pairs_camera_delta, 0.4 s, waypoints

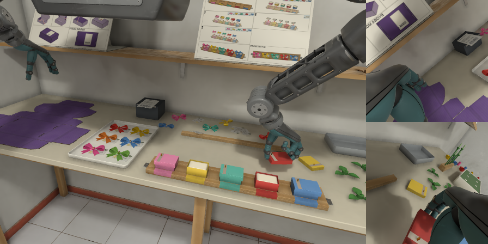R 321 112 760, -3 90 43, 100 0 7, 65, tips 15 6 124, 23 86 126, 6 86 125, -10 42 56. L -555 -190 902, -4 91 42, -39 38 -84, 96, tips 15 12 123, 21 -106 124, 4 -106 125, -13 -107 122. Base. Camera 476, 5 -91 -41

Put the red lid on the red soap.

R: position x=-51 y=+25 z=-59 rotation rx=-0.8 ry=+13.7 rz=+6.5 grip=-15 thumb thumb_x=+1 thumb_y=+17 thumb_z=-1 index index_x=-1 index_y=-9 index_z=+0 middle middle_x=+0 middle_y=-10 middle_z=-1 ring ring_x=+0 ring_y=+0 ring_z=+1 | L: position x=+0 y=+0 z=+0 | base forward=+0 left=+0 turn_left=+0.0
